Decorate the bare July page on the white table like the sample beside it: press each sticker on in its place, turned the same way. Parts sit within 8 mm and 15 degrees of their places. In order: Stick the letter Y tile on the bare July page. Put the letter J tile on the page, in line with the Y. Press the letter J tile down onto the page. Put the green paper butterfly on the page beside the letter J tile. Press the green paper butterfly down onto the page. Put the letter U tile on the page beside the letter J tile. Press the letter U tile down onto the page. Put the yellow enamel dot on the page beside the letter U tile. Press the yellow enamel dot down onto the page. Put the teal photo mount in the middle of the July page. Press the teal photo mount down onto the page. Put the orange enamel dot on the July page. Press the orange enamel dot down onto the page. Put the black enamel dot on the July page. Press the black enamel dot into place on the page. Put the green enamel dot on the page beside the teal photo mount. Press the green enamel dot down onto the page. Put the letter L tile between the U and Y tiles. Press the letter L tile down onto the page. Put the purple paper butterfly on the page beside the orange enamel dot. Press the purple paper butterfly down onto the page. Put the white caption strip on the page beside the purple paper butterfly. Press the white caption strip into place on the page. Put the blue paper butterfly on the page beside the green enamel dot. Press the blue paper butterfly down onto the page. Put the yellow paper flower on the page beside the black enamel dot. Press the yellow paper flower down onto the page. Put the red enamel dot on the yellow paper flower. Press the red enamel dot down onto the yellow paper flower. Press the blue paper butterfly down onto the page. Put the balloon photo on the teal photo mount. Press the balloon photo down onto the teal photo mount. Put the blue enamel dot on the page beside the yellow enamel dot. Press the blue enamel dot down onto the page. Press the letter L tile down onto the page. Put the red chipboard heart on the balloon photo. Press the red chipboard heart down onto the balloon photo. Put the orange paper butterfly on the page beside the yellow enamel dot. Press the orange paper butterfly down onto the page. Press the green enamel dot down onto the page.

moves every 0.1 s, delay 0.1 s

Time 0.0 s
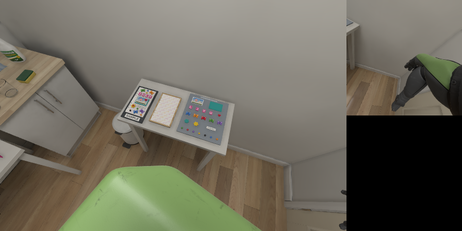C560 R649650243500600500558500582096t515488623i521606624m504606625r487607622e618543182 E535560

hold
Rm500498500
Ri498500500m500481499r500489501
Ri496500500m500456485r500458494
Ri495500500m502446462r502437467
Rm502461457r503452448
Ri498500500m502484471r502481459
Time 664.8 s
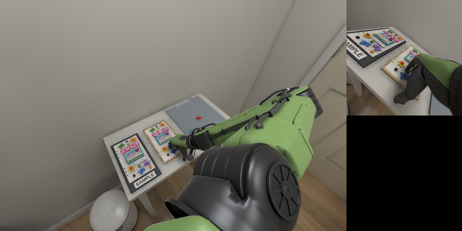C548 R507665337494599492427501568052t515501625i515592625m507543574r490540566e586571322 E449548

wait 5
R500499500500500499500
hold
hold
hold
R500500500
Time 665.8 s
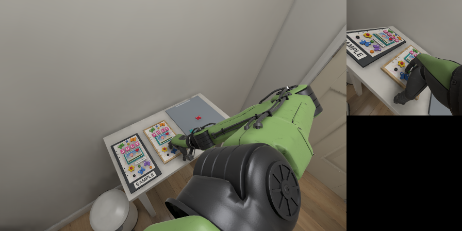C548 R507665337494600492427501568052t515501625i515592625m507543574r490540566e585571323 E449548

hold
hold
R500500501
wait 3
R499501499
R499501498500500501500
hold
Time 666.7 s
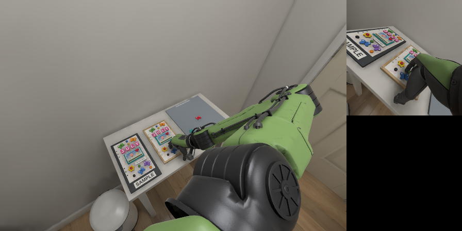C548 R506665337494600492427501568052t515501625i515592625m507543574r490540566e585571323 E449548

hold
R500500501
R501499501500500499500
R501499501
hold
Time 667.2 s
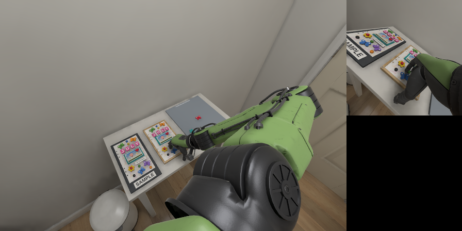C548 R507665337494600492427501568052t515501625i515592625m507543574r490540566e585570323 E449548

hold
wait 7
R499500499
R499498498
R499496498499501499500
R498492499499503497500
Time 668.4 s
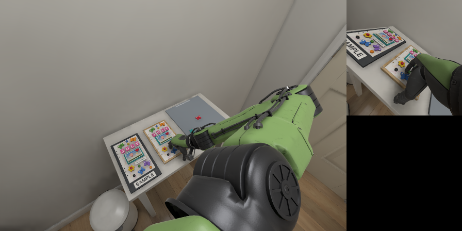C548 R506665337494600492427501568052t515501625i515592625m507543574r490540566e585570323 E449548

R497488499499504495500
R498491499500503496500
hold
hold
hold
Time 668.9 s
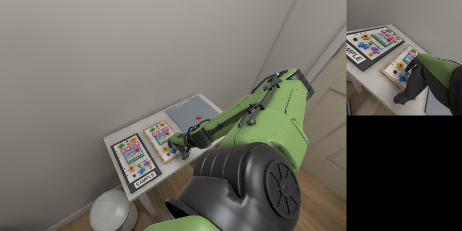C548 R506661336500600491431506572052t515501625i515592625m507543574r490540566e580563330 E449548

hold
hold
R501501507501499499500t500504498i500492491
R504502515502498498500t501509493i501487484
R507505524503497497500t500512484i501489484
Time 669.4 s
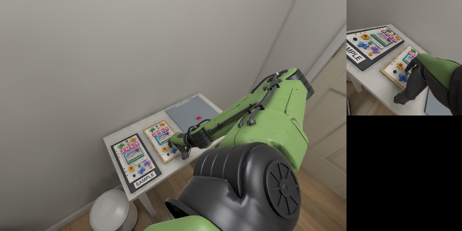C548 R506661337500600492430506571049t515502624i515588623m507543574r490540566e579563331 E449548

R509508530503497497500t500510484i501490491
R510510530502496498500t500510489i501490497
R510509527501496499500t501511496i501495500
R508506518501497500500t501507499i501495500
R505504510t500502500i500499500
